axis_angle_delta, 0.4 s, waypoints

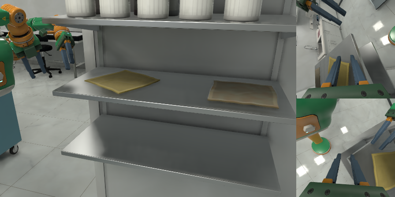R 261 82 1195, -15 45 -88, 58 76 29, 30. L 294 232 1192, 52 -58 -63, -68 17 -71, 30. Camera 892 -656 1451, -27 89 -37, 96 29 0

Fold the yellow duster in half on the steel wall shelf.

right position: 1.3 2.5 -2.0; rotation: 0.49 0.38 -0.79 14.2
left position: 4.5 2.4 -2.0; rotation: -0.61 -0.05 0.79 27.1
